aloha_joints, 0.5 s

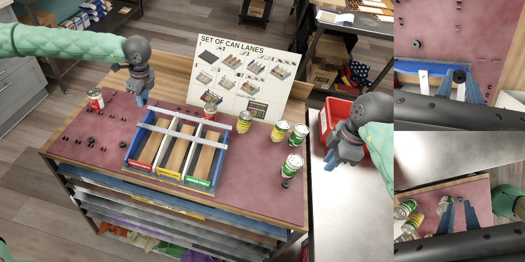R joints 121 64 -106 99 -75 100 -68, 737 -461 195, 0 0 -100, -97 -23 0, 20. L joints 116 46 -105 110 -72 89 -23, 713 185 132, 0 0 -100, 100 9 0, 25. Torso joints 527. Camera 190 -282 756, 60 27 -75, 48 -87 7
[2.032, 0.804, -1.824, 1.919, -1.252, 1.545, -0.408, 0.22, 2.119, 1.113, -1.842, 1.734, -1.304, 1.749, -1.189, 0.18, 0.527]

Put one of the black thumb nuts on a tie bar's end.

[2.030, 0.757, -1.807, 1.871, -1.239, 1.555, -0.405, 0.00, 2.121, 1.112, -1.841, 1.737, -1.304, 1.750, -1.186, 0.18, 0.527]
